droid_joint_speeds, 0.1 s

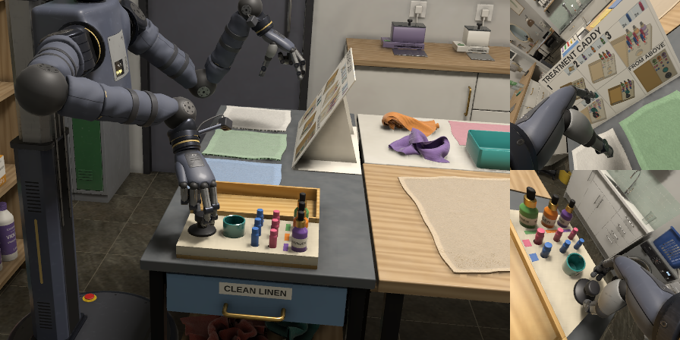R joints 104 80 -124 127 43 -88 113, 426 -428 67, 1 -4 -100, 52 -85 4, 47, tips 15 15 124, 24 77 126, 7 78 125, -10 40 66, -21 39 59. L joints 40 28 -2 116 32 -115 15, 531 302 200, 0 0 -100, -100 0 0, 96, tips 15 12 123, 23 -106 124, 6 -106 125, -10 -40 68, -21 -38 63. Torso joints 704. Base. Camera 656 -1675 689, -9 92 -38, 99 11 4

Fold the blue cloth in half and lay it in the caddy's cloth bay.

[0.02, 0.01, 0.02, 0.01, 0.02, -0.02, -0.02, 0.50, 0.000, 0.000, 0.000, 0.000, 0.000, 0.000, 0.000, 0.000, 0.000, 0.000, 0.000, 0.000, 0.000, 0.000, 0.000, 0.00, -0.01, -0.01, 0.02, 0.00, -0.01, 0.01, 0.00, 0.000, -0.038, 0.005, 0.007, 0.056, 0.005, 0.005, 0.040, 0.000, 0.000, 0.000, 0.000, 0.000, 0.000, 0.000, 0.000, 0.000, 0.000, 0.00]
